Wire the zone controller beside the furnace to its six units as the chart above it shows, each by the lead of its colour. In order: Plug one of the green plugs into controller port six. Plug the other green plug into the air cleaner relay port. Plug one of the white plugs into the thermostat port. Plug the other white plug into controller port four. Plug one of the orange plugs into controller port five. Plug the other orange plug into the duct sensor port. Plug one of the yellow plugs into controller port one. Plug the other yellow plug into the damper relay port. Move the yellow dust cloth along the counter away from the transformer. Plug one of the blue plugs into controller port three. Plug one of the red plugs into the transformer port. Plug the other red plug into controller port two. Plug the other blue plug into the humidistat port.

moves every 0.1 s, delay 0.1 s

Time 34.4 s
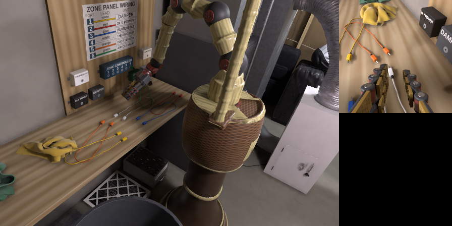C535 R452691553441560446433501574028e518552560

R488523481501486500500
R496522492500490501500
R502513499500495501500
R503503501
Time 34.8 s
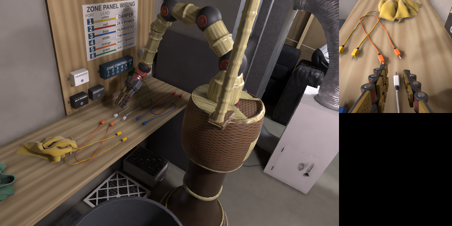C535 R444701542456560433416500555028e508563558

hold
hold
hold
hold
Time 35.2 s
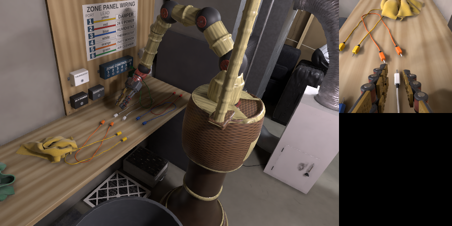C535 R445702542457560433416500554028e508564559

R500499501
R500499502
hold
hold
